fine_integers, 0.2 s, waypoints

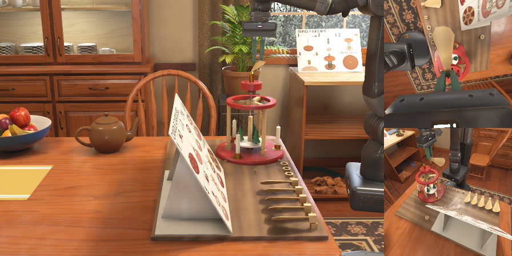R 503 83 1133, 1 -2 -100, 99 11 1, 11. Base. Camera 375 1691 1382, 21 -93 -29, -98 -21 -1
50266,8316,113329,20806,23236,-74,1098,0,0,0

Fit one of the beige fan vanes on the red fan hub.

51952,6153,111572,19617,24146,-68,0,-25,-42,0
